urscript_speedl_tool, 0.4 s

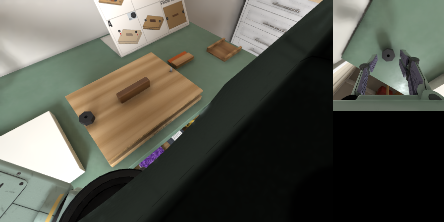R -615 368 327, 0 100 0, 99 0 -16, 57. Base. Head -41 56. Camera 419, 0 83 56, 100 0 0

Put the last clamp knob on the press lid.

speedl(in_tool([-0.001, -0.001, 0.056, 0.00, 0.02, 0.00]), a=5)
rq_move(133)
set_base([0.000, 0.000, 0.000])
set_head([0.00, 0.00])
